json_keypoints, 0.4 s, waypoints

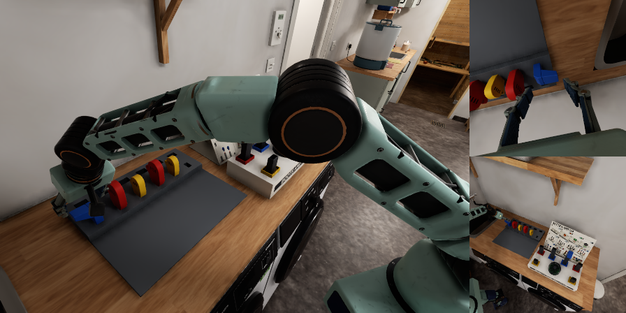R 449 652 137, 43 31 -85, -59 81 0, 77. Base. Camera -52 450 604, 76 -29 -58, -29 -95 9
{"arm": {"points": [397.1, 615.6, 239.1, 477.3, 613.1, 137.5, 420.5, 691.8, 137.1]}, "base": [0.0, 0.0, 0.000]}

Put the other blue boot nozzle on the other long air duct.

{"arm": {"points": [406.6, 621.7, 198.9, 486.8, 619.5, 97.3, 430.1, 698.2, 97.2]}, "base": [-0.1, 0.0, 0.000]}
